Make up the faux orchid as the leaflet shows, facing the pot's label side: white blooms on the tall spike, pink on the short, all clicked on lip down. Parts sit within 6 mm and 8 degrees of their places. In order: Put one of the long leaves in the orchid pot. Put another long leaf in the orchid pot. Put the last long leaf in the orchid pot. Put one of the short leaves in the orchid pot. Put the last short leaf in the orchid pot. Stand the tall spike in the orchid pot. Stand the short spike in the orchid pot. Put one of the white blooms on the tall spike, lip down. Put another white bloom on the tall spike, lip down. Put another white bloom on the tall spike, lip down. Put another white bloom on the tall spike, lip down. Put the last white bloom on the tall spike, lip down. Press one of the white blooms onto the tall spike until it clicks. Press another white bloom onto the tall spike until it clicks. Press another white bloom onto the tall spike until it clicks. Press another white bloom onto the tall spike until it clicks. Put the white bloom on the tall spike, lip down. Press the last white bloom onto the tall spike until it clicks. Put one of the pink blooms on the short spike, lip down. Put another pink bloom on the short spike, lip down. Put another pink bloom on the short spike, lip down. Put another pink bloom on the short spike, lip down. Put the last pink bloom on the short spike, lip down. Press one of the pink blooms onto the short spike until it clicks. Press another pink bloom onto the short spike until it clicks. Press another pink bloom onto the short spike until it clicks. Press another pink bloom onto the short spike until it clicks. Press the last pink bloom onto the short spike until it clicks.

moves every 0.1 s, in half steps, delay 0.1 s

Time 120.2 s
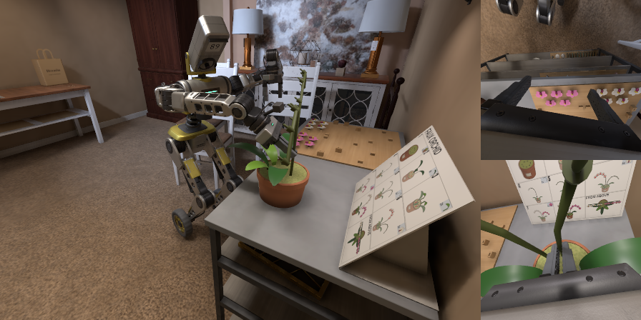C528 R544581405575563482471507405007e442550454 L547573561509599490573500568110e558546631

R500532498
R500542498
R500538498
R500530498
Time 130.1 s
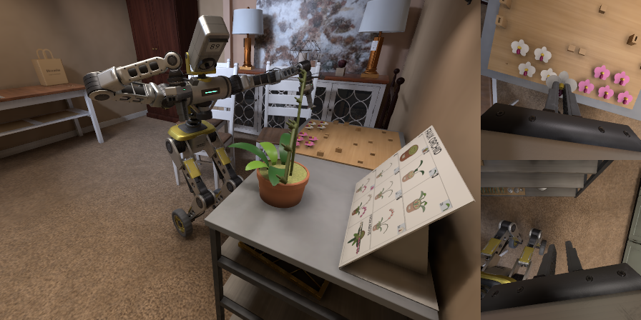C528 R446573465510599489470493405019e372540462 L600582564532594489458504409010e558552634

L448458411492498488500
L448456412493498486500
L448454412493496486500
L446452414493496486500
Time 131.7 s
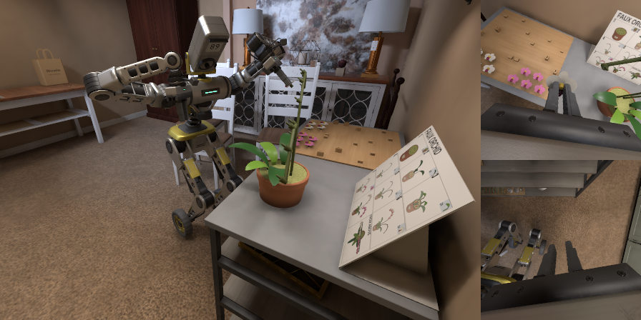C528 R446573465510599489470493405019e372540462 L549539491570568477470500405010e543512570

L453456426491498484500
L468468433493498484500
L493484449493498486500
L511496468494498490500
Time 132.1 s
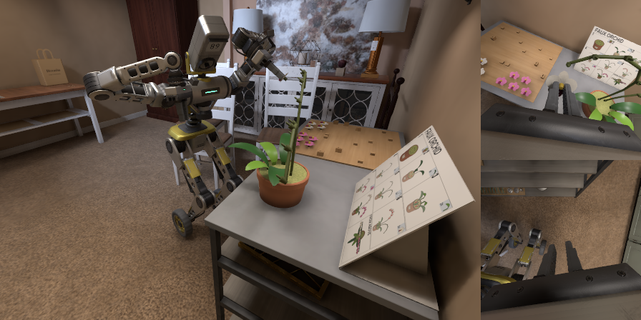C528 R446573465510599489470493405019e372540462 L544534479577559476471498404010e531509558

L513502487
hold
L500500500
hold
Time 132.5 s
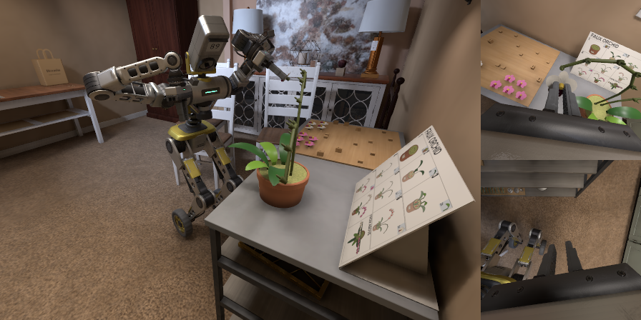C528 R446573465510599489470493405019e372540462 L545534478578558475471497404010e531510557

L504500501
L517504496
L535508491
L543510489500502500500
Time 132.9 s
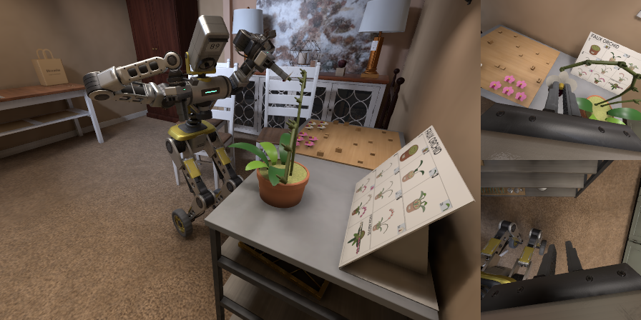C528 R446573465510599489470493405019e372540462 L549535477578558475472497404010e532511557

L541510491
L530510492
L520510494
L513510495
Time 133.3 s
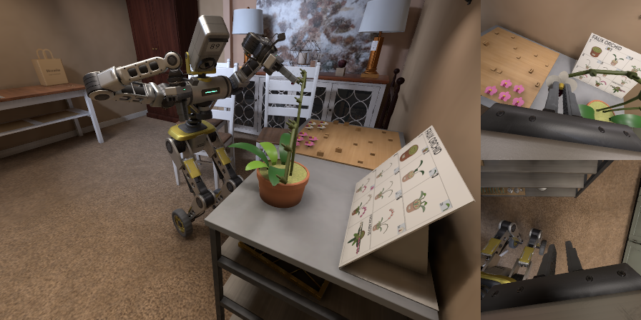C528 R446573465510599489470493405019e372540462 L555537475577558475471497404010e535513557

L511510496
hold
L502502500
hold
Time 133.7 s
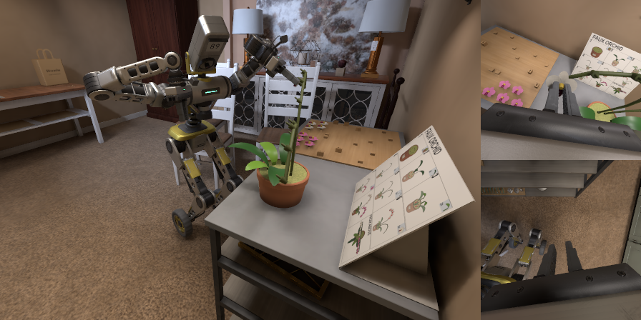C528 R446573465510599489470493405019e372540462 L557538475577558474471497404010e535514557

hold
L500500500500500500516
hold
hold
hold
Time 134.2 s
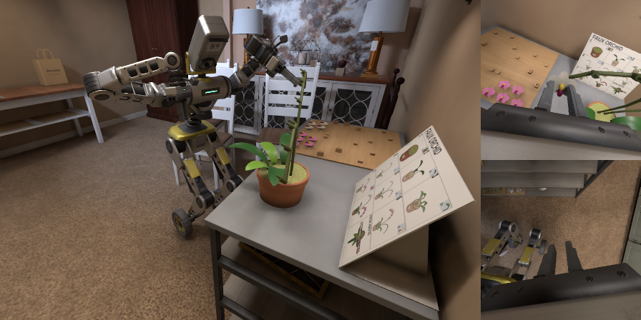C528 R446573465510599489470493405019e372540462 L557538475577558474471497404026e535514557

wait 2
L482486506
L465474517502500502500
L462472541506502510500
L475484566510502519500
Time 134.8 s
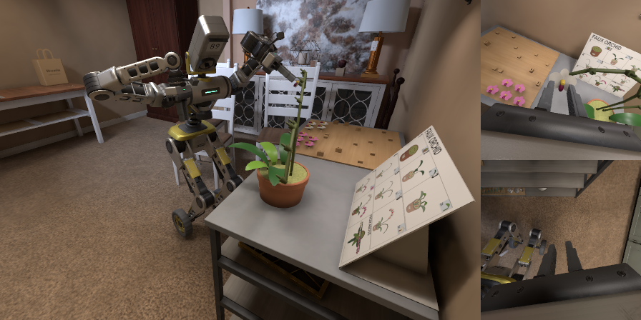C528 R446573465510599490470493405019e372540462 L551534481574562476470499405026e534511560

L505504585512502521500
L533524591510504521500
L551536591510504519500
L556540590510502519500
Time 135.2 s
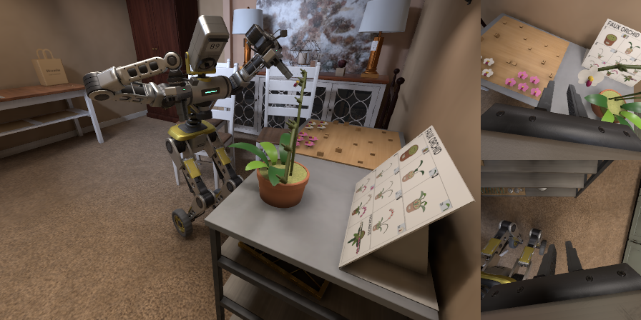C528 R446573465510599490470493405019e372540462 L556538497565572478467501405026e546512575

L557542585509502516500e549528585
L559542583509502516500e540532585
L562542581507502516500
L560544581507502514500
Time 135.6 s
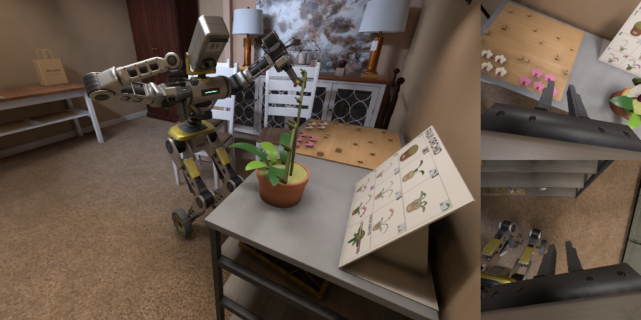C528 R446573465510599490470493405019e372540462 L569547515556581481465502406026e556520593

L560544579507502514500
L563544578507504514500
L563544578507504514500
L563544578507502514500
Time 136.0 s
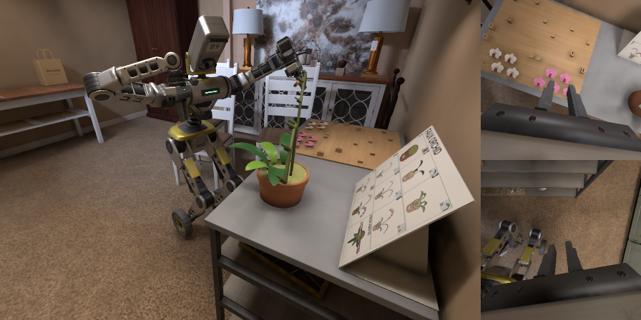C528 R446573465510599490470493405019e372540462 L582556532547587484463503407026e561530609

L561544577507502514500e502540562
L563546576507502514500e497536559
L563546576505502513500
L563548576505504513500
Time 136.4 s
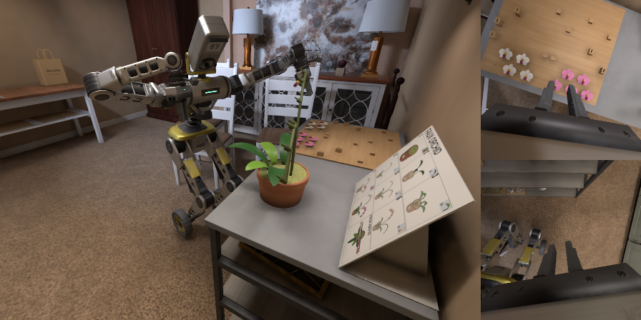C528 R446573465510599490470493405019e372540462 L596566548537592487461503408026e561539621

L561548575508504512500
L561548575508502512500
L561548575505502513500
L561550573505504513500
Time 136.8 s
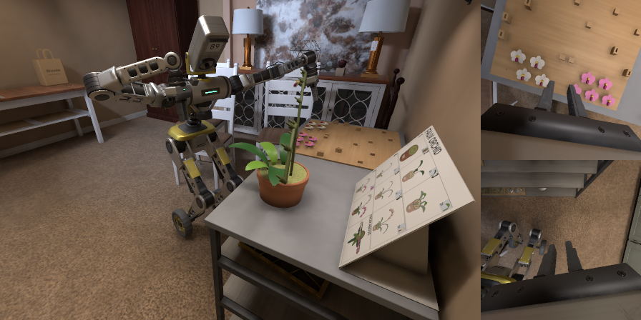C528 R446573465510599490470493405019e372540462 L609576564528596491458503409026e560546628

L560552573505504513500
L560554573507504514500
L560556571505504513500
L558558568505504513500
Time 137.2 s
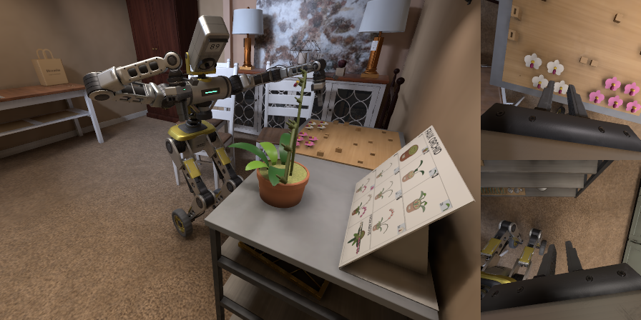C528 R446573465510599489470493405019e372540462 L622588579517598494455502411026e560550629

L555562568507504514500e512500474
L550564562507504514500
L542562550505502513500
L531562538505502513500
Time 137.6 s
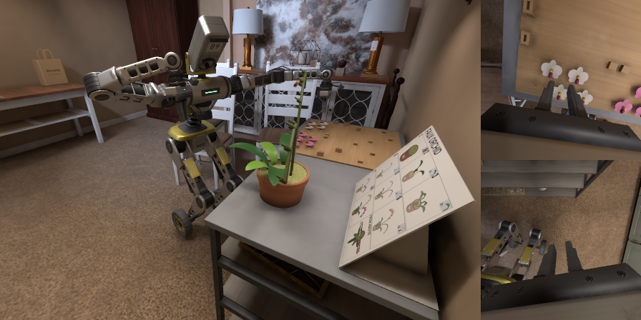C528 R446573465510599489470493405019e372540462 L634603594504600498452500412026e564551621

L518550522504504509500
L508534510503502507500
L503516503
hold
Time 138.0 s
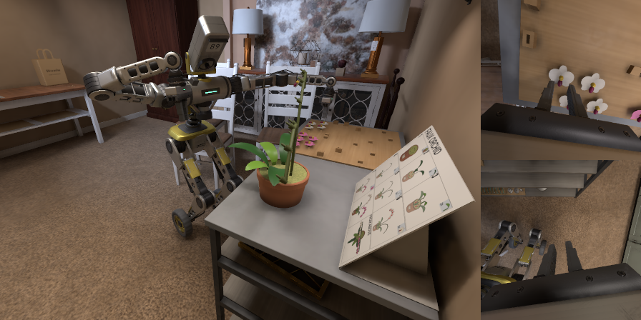C528 R446573465510599489470493405019e372540462 L635610596499600500451500413026e566554614

hold
L500500500
L500504500
L500522500
L500540500
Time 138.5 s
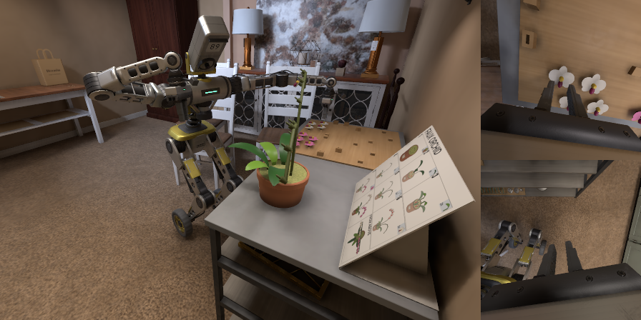C528 R446573465510599489470493405019e372540462 L635611596500600500451500413026e566555614

L500544500
L500534500
L500518500
hold
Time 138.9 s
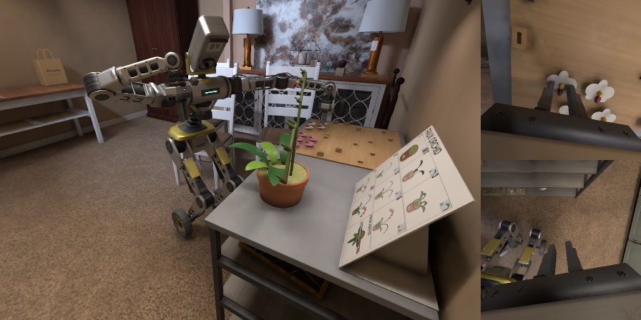C528 R446573465510599489470493405019e372540462 L636618596500600500451500413026e566557614

hold
L500500500500500500474
hold
hold
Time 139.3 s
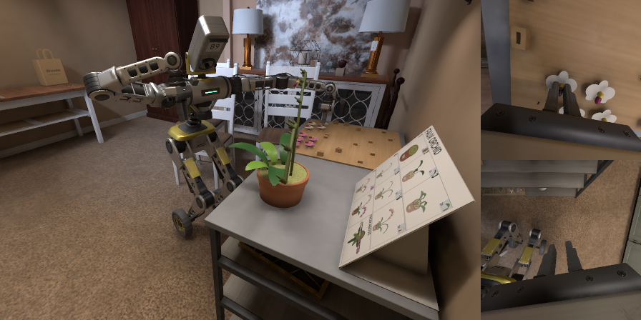C528 R446573465510599489470493405019e372540462 L635618596500600500451500413010e566557614

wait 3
L498478500
L497452495498500498500
L486428480498498491500
L471418463495496485500
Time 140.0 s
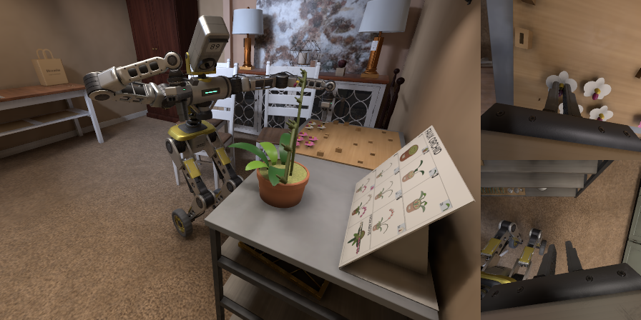C528 R446573465510599489470493405019e372540462 L635612595501600499451500413010e565554619

L459420446493496484500
L451428436495496487500
L446436429495496487500
L442440428495498487500
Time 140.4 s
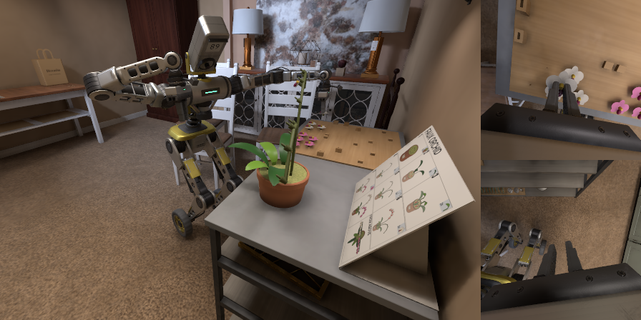C528 R446573465510599490470493405019e372540462 L626595583513599496454503411010e561551628

L440442427495498487500e494482507
L439444425495496487500
L439446423494496488500
L439448423494498488500
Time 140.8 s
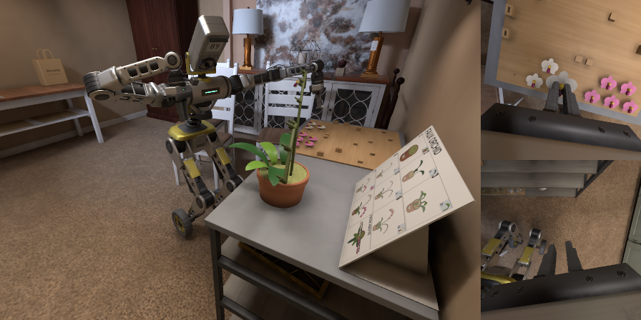C528 R446573465510599489470493405019e372540462 L613583567524597493457504410010e560547629

L439448423494498488500
L437448424494498488500
L437450424494496488500e504462462
L439450425494496488500e502454455
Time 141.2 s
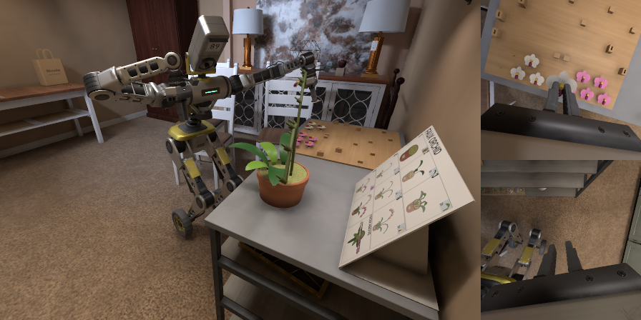C528 R446573465510599489470493405019e372540462 L599572551533594489459504409010e561541622

L439450423494498488500
L437452422494498488500
L437452422495498487500
L437450424495498487500
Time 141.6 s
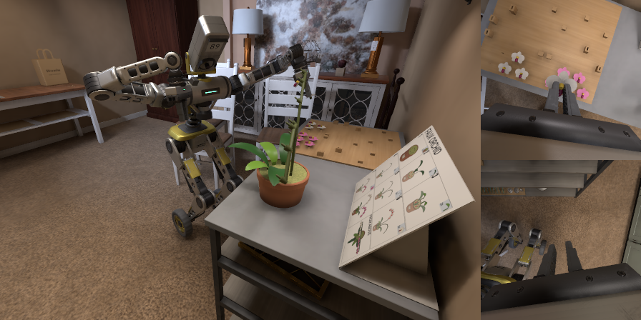C528 R446573465510599489470493405019e372540462 L584560533543589486462504408010e561531610

L437450424494498488500
L437452424492496488500e477448429
L437452422493496486500
L437450422495498487500
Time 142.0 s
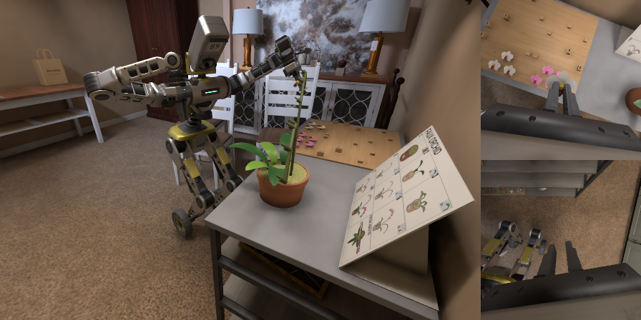C528 R446573465510599489470493405019e372540462 L572551519551585484464503407010e556521594

L437450422494498488500
L437450422493498486500
L438450420493498486500
L440452421493498486500
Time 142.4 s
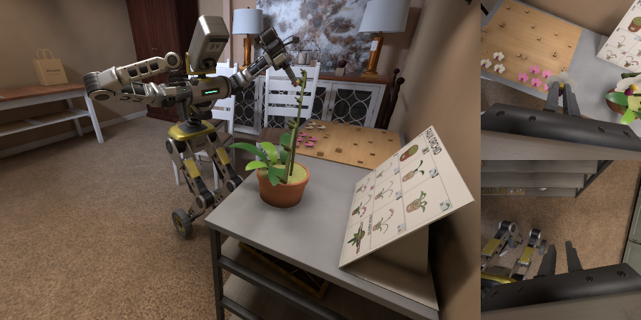C528 R446573465510599489470493405019e372540462 L559540502559579481466503406010e547512577

L440452421493498486500
L442452419491498484500
L445452416491496484500
L449456415491496484500
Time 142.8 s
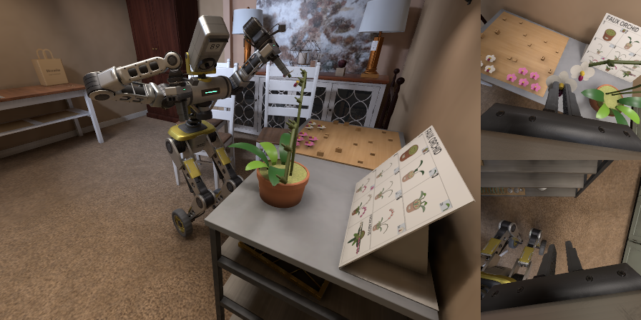C528 R446573465510599489470493405019e372540462 L546529485567571479469501405010e531508560

L465462418490498481500
L483470429490498481500
L506486448491498486500
L517500469494500490500
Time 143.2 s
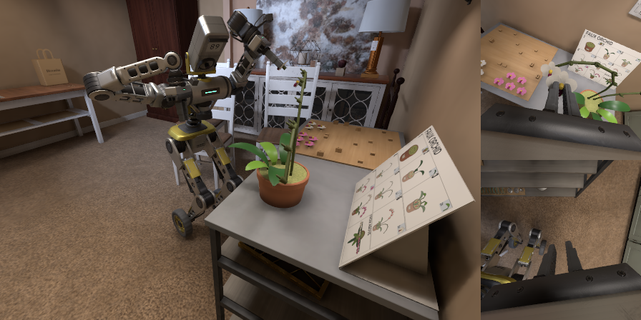C528 R446573465510599489470493405019e372540462 L539522469576561477471499404010e516510547

L517502487
L507500497498500498500
hold
hold
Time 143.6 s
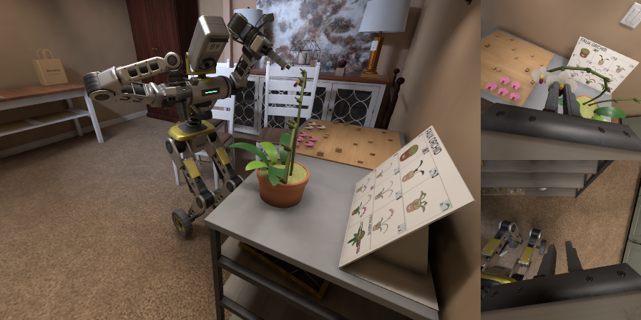C528 R446573465510599489470493405019e372540462 L542522466578558475471498404010e517511547

L517504496
L535508489
L544512487
L540512488500502500500
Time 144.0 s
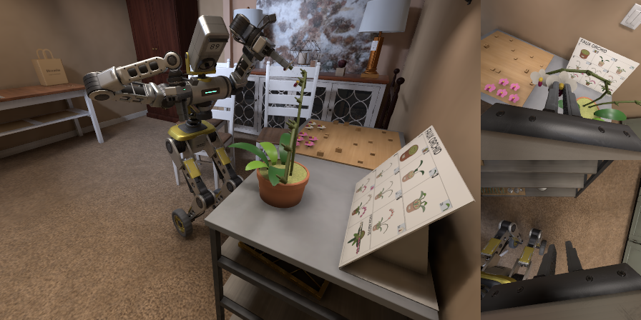C528 R446573465510599489470493405019e372540462 L546524465578558475471498404010e518513546

L528510492
L520510494
L513510495
L511510496
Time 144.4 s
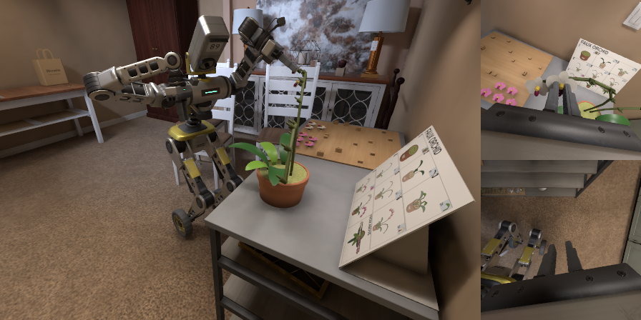C528 R446573465510599489470493405019e372540462 L552526463578558475471498404010e520515545

L507506497
hold
hold
L500500500500500500516
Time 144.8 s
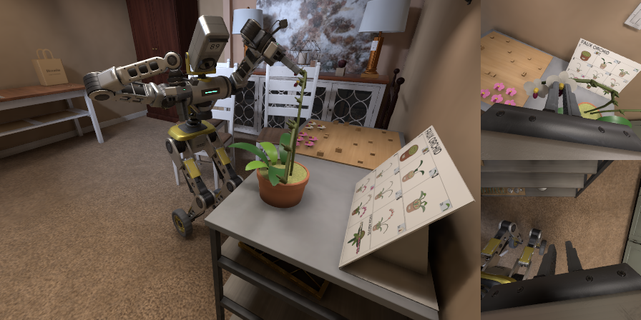C528 R446573465510599489470493405019e372540462 L553527463578558475471498404010e521515545

hold
hold
hold
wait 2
L480486506
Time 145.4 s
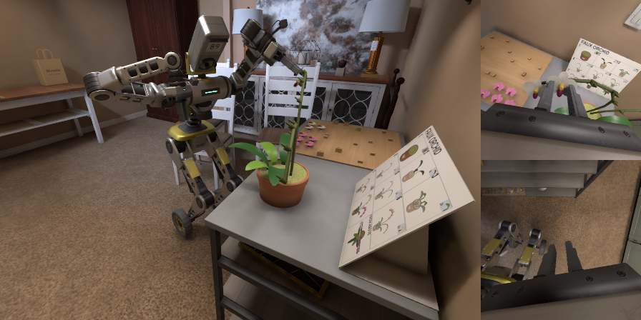C528 R446573465510599489470493405019e372540462 L553527463578558475471498404026e521515545

L464476516502500500500
L461478545506502510500
L476494570508502518500
L507516588510502521500
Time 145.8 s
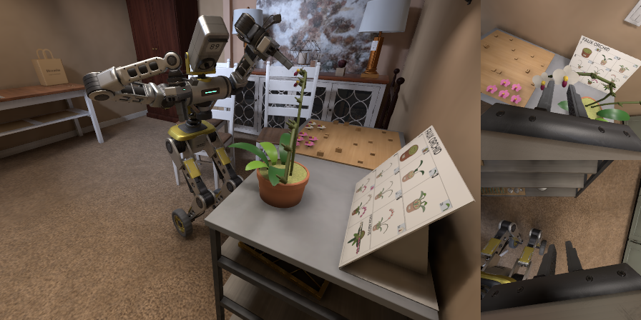C528 R446573465510599490470493405019e372540462 L547523471574563476470499405026e523510551

L530538593510504519500e580488583
L545550592510504519500e583500588
L549552591508502518500
L550554587508502518500
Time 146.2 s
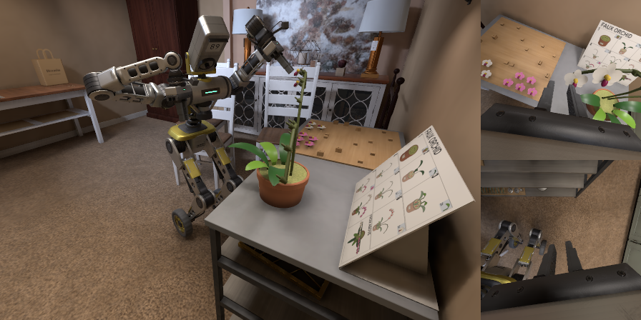C528 R446573465510599490470493405019e372540462 L555532490564573478467501406026e540510569

L550554587509502516500
L551554585509504516500
L551554585509504516500
L551554583507502514500
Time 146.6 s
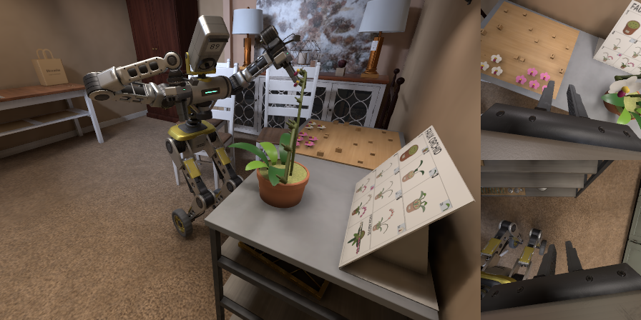C528 R446573465510599490470493405019e372540462 L566544509555582481464502407026e553517587

L551554583507502514500
L551554583507502514500e527542582
L551552585507502514500
L551550585507504514500
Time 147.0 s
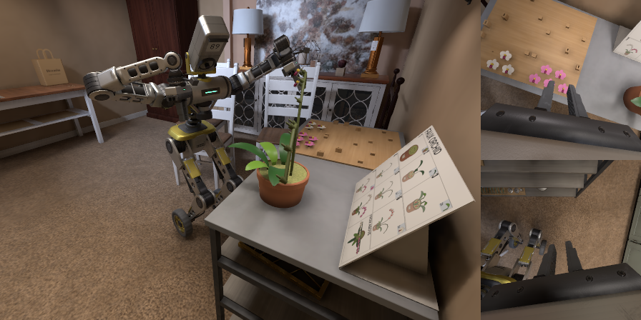C528 R446573465510599490470493405019e372540462 L577555526546587484462503407026e560527604

L551554583507504514500
L551554583507502514500
L549554585507502514500
L549552585507502514500
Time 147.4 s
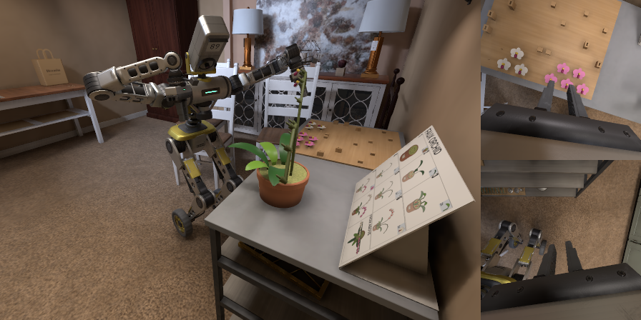C528 R446573465510599490470493405019e372540462 L588567544536592488459504409026e561538620

L549554585507504516500
L549554583507504516500
L549554583507502514500
L549554583507502514500
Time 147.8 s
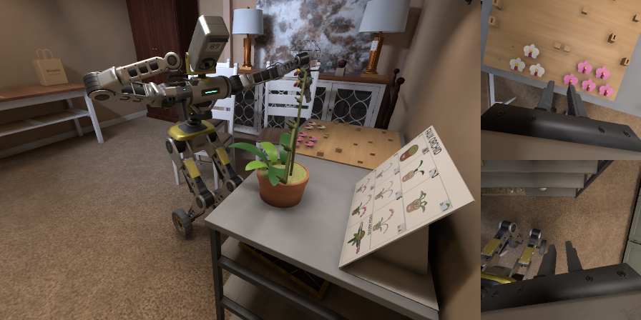C528 R446573465510599490470493405019e372540462 L598578562525596491457503410026e559548631

L547556584505504513500
L547558582505504513500
L545560582507502514500
L544564579507502516500
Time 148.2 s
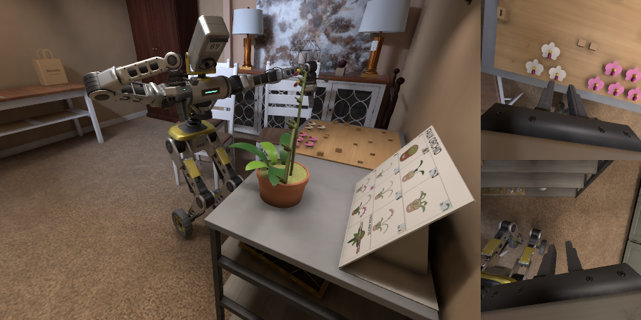C528 R446573465510599490470493405019e372540462 L610592582513599496454502411026e557554637

L541566575507504516500
L533566561505504515500
L524562546505504513500
L514550528504502509500e502498492
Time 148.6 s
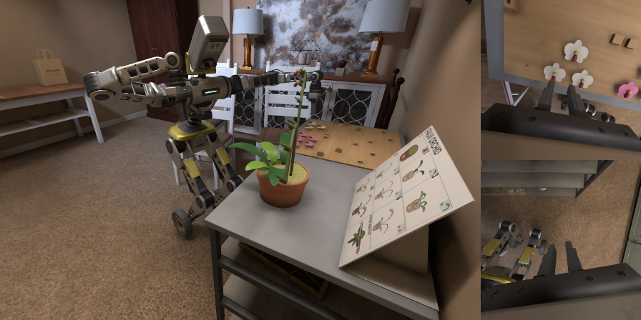C528 R446573465510599489470493405019e372540462 L616605593503600499452500413026e557556637

L505536513503502505500e503496495
L502516502
hold
hold
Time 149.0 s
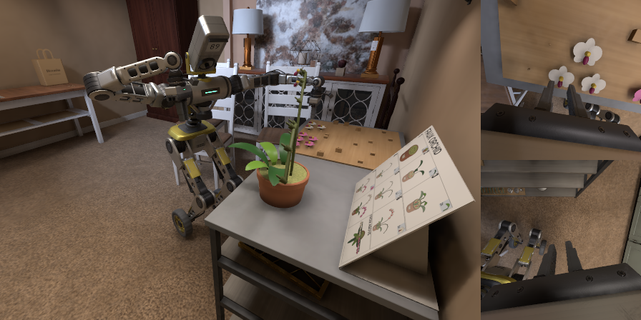C528 R446573465510599489470493405019e372540462 L617610595500600500451500413026e557556636

hold
L500522500
L500542500
L500544500500500502500
L500532500
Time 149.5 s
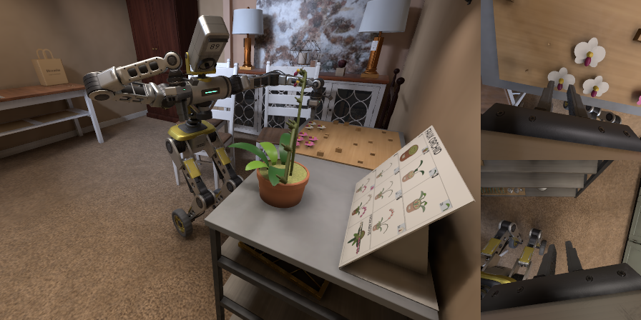C528 R446573465510599489470493405019e372540462 L617615595500600500451500413026e557557636

L500518500
hold
hold
L500500500500500500474
